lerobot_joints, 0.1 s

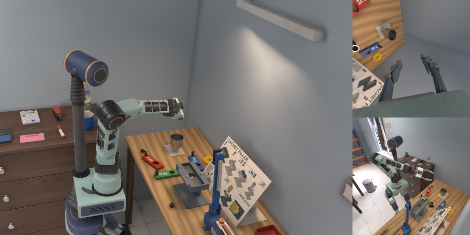R joints -73 -26 -54 124 38 29 -14, 454 219 1201, 47 74 -49, -24 64 73, 64. Torso joints 302. Base. Camera -209 -1370 2099, 33 81 -48, 94 -33 9
{"j1.pos": -73.1, "j2.pos": -26.1, "j3.pos": -53.8, "j4.pos": 124.2, "j5.pos": 37.7, "j6.pos": 29.0, "j7.pos": -13.7, "grip.pos": 46, "t1.pos": 301.8, "forward.pos": 0.0, "left.pos": 0.0, "turn_left.pos": 0.0}

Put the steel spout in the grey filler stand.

{"j1.pos": -57.5, "j2.pos": -17.0, "j3.pos": -43.0, "j4.pos": 120.5, "j5.pos": 30.4, "j6.pos": 39.0, "j7.pos": 6.8, "grip.pos": 46, "t1.pos": 301.8, "forward.pos": 0.0, "left.pos": 0.0, "turn_left.pos": 0.0}
